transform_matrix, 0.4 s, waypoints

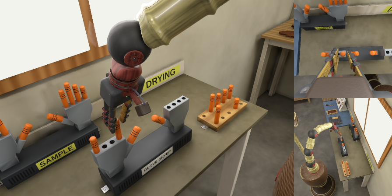R 570 411 260, 40 -1 -91, -7 -100 -2, 32. Base. Camera 162 642 651, 62 -53 -57, -69 -72 -8
matrix: 0.912 -0.070 0.404 0.570 -0.071 -0.997 -0.014 0.411 0.403 -0.016 -0.915 0.260; gripper: 0.032
base: 0.000 0.000 0.000

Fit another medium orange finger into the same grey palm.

matrix: 0.912 -0.070 0.403 0.547 -0.071 -0.997 -0.014 0.365 0.403 -0.016 -0.915 0.295
